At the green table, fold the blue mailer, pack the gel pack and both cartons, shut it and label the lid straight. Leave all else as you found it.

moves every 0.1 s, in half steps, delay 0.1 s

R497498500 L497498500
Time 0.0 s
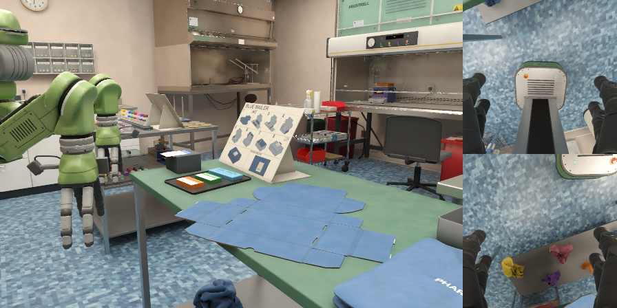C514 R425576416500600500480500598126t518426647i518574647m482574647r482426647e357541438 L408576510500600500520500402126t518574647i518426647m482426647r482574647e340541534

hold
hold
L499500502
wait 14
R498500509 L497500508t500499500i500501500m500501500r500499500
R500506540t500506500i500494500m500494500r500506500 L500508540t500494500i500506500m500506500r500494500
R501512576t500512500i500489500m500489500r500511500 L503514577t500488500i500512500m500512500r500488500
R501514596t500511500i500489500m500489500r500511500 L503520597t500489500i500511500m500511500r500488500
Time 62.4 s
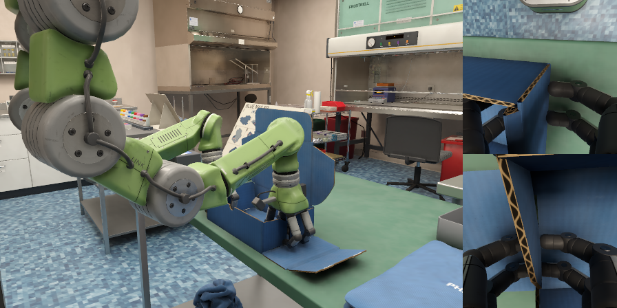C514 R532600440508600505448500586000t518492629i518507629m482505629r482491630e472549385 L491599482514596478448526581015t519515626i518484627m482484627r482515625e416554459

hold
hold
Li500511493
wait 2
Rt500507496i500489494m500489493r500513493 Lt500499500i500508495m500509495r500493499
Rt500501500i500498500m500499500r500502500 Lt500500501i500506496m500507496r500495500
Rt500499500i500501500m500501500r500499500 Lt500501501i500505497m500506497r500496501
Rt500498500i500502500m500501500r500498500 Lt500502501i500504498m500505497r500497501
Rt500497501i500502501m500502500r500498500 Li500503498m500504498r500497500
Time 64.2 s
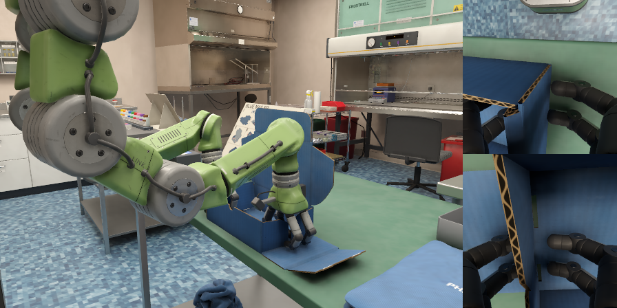C514 R532601440506600504448500586019t518482629i518517629m482516630r482483631e472549386 L491599482515596477448527581019t519519628i518483627m482484627r482516627e416554459

R506436489495498506500t500501501i500500501
R508418483t500505498i500494498 Lr500498500
R506408485499500502500t500506497i500493497 Lt500493499i500508498m500509498r500492499
R499414502500498503500t500507498i500493498m500495500r500505500
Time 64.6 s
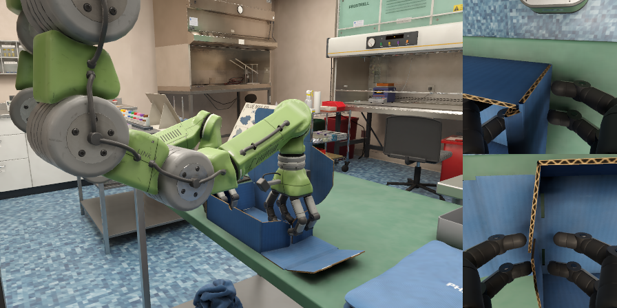C514 R532589438501600500447500585026t518479633i518521633m482516630r482483631e475543388 L491599482515596477448527581019t519519628i518483627m482483627r482516627e416554459

R485432534506498505500i500494499
R472458561510498507500i500494500m500495500r500505500
R463480580512496507500t500503500i500495500m500495500r500505500 Li500506497r500493498
R457494588516494509500t500503500i500495500m500495500r500505500
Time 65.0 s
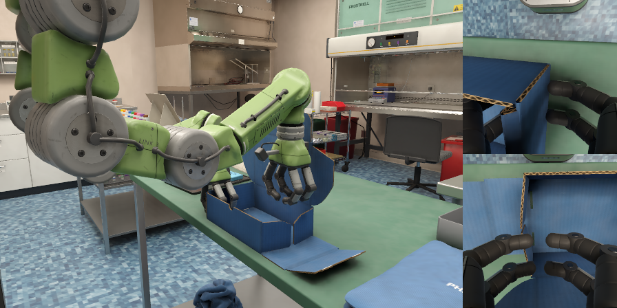C514 R530575444498600504446495584012t518486631i518514631m482512630r482488631e478536391 L491599482515596477448527581013t519515628i518486628m482486628r482515628e416554459

R456500589516494509500t500504500i500495500m500495500r500505500
R457500590516496509500t500504500i500495500m500495500r500505500
R457498590518496509500t500504500i500495500
R457498590518496509500t500505500
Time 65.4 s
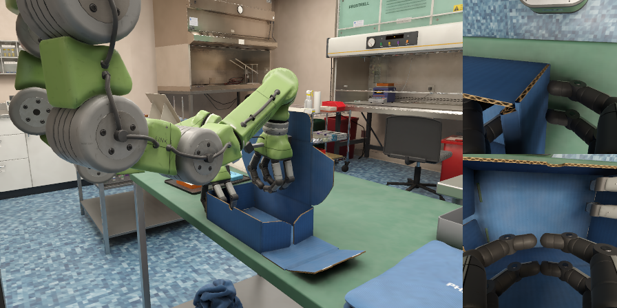C514 R521574464491599514443484581001t518490631i518508631m482507631r482493631e479537399 L491599482515596477448527581013t519515628i518486628m482486628r482515628e416554459

R456500589518496509500t500500499i500499499m500498499r500502498
R457500588518496509500t500502498i500496497m500495497r500506497
R459500589517496508500i500495497
R463508577514496508500m500495497r500506497
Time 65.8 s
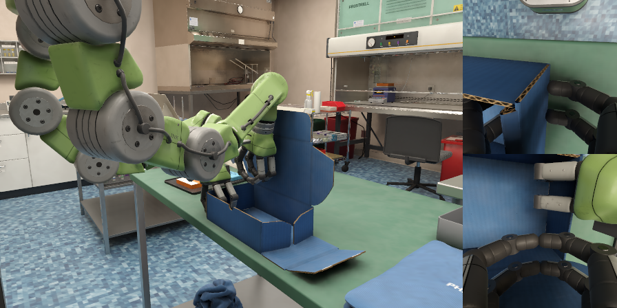C514 R512574484484596525442471576000t518492630i518506631m482506631r482493631e480538408 L491599482515596477448527581013t519515628i518486628m482486628r482515628e416554459

R477528548511498506500
R490536520
R496522505504500501500r500505497 Li500507497
R498506499i500497498r500504497
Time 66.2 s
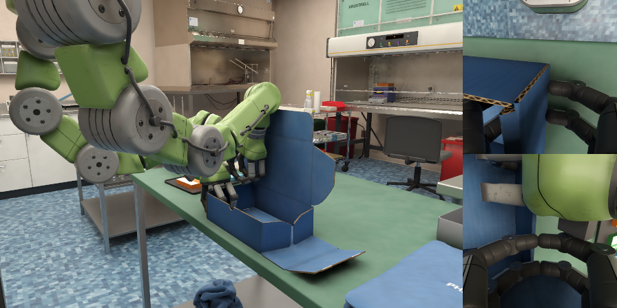C514 R507578496480593531442464573000t518492630i518505630m482506631r482494631e480538412 L491599482515596477448527581013t519515628i518486628m482486628r482514627e416554459

Rm500496497
Rm500496498 Li500506497
hold
Rt500501499m500497498r500504498
R502498497
Rr500503498
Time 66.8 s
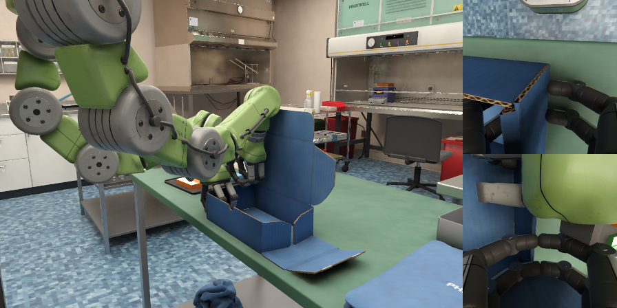C514 R507579496480593532442463573000t518492630i518505630m482506631r482494631e480539412 L491599482515596477448527581012t519515628i518486628m482486628r482514627e416554459

Ri500498499
hold
Rm500497498
R500500497 Lt500496498i500508496m500509496r500492497
R498506499r500503498 Lt500492496i500514492m500515492r500486493
R497514500 Lt500491495i500516491m500516490r500484492
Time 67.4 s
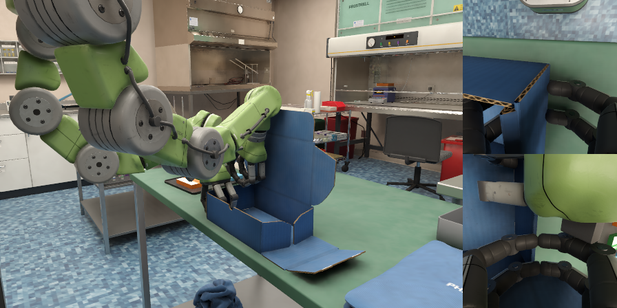C514 R507579496480593532442463572000t518492630i518505630m482506630r482494631e480539412 L491599482515596477448527581012t519514628i518486628m482486628r482514627e416554459

R497516500m500498498 Lr500484492
R500518497t500503499i500495497m500494497r500505497 Li500512492m500512492
R501522496t500508496i500487491m500486491r500513492 Lm500512493
R502526494t500512493i500480485m500478485r500519487
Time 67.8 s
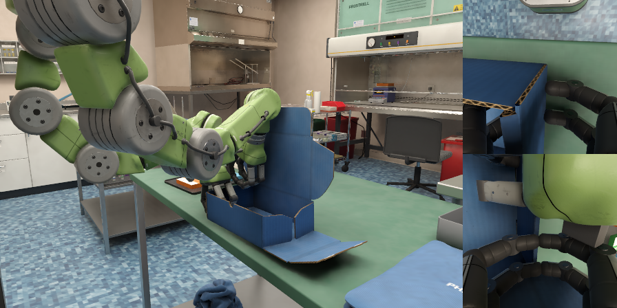C514 R507581496480593532442462572000t518493628i518505630m482507630r482495629e480540412 L491599482515596478448527581006t519512628i518490627m482490627r482513627e416554459

R502532494t500512493i500479485m500477484r500519486 Lr500485492
R502536494 Li500512493
R502542494m500477486r500519487
R502546494
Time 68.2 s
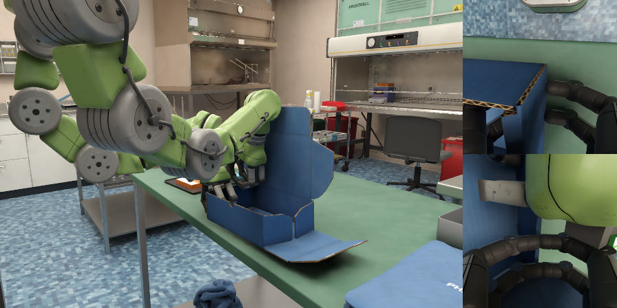C514 R507581496480592533442462572000t518495628i518505629m482507629r482496628e480540412 L491599482515596478448527581006t519512628i518490627m482490627r482513627e416554460

R502548494i500479487 Lr500485491
Rt500510495i500481489m500478488r500518489 Li500512492
Rt500508497i500484492m500481491r500514492 Li500512491m500512491
Rt500505498i500488495m500485494r500511495
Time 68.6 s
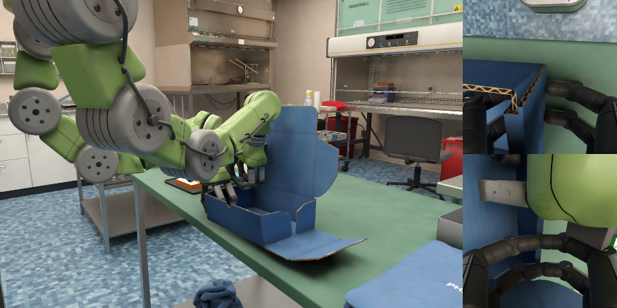C514 R507582496481592533442462572000t518495627i518505628m482507629r482497628e480540411 L491600482515596478448527581006t519511627i518490628m482490628r482512627e416554460

Rt500503500i500492498m500489497r500507498 Lt500495497i500510493m500510493r500488494
R503550492t500501501i500494499m500491498r500504499 Lt500498499i500504498m500504498r500495498
R503554492 Lt500501500i500499500m500499500r500500501
R503554492m500490499 L501494498r500501500
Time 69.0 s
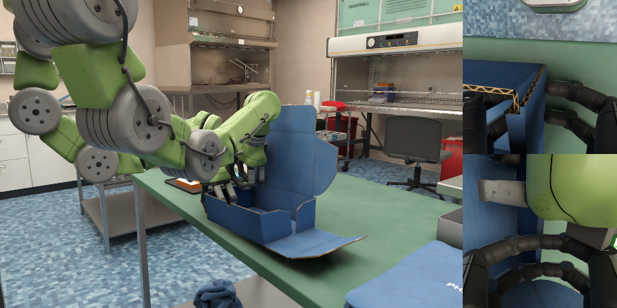C514 R507582496481592533442462572000t518495627i518506628m482508629r482498628e480540411 L491600482515596478448527581006t519512627i518489628m482490628r482512627e416554460

Rm500490499r500504500 Lt500502500i500498500m500498500r500502500
Rt500502501i500492499m500489498r500505499 L503498502t500502500i500498500m500498500r500502499
Rm500488498 L505498504t500506501i500494500m500494500r500505500
Rt500503501i500491498m500487497r500506498 Lt500507501i500493501m500492501r500507501
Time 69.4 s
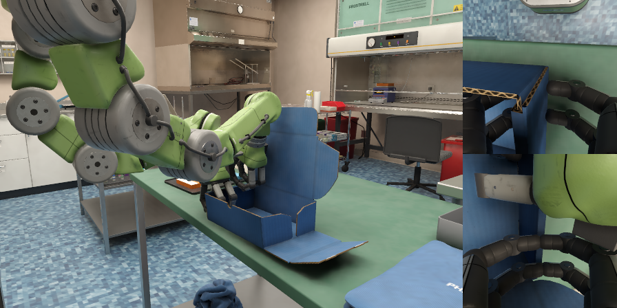C514 R507582496481592534442462572000t518495627i518506628m482508628r482498628e480540411 L491598481515596477448527581010t519514628i518488629m482488628r482515627e416553460

Ri500490498r500507498 L504500505t500505502i500493502m500493502r500505503
Rt500504500i500489497m500486496r500508497 Lm500495502
Rm500485495
Rt500505499i500488496m500484495r500509496
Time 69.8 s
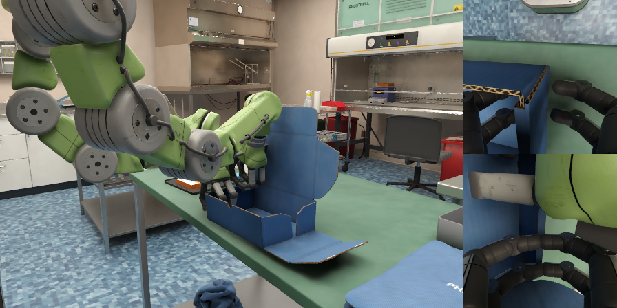C514 R507582496481592534442462572000t518495627i518506628m482508628r482498628e480540411 L491598481515596477448527581024t519520629i518481630m482481630r482521629e416553460

Ri500487495m500484494r500510495
Ri500486495m500483494r500511495
Rt500506498i500485494m500482493r500511494
Rr500512494
Rt500507498i500484493m500481492r500513493 L507506508
Rt500507497i500483492m500480491 L508506509
Rt500508497m500479491r500514492
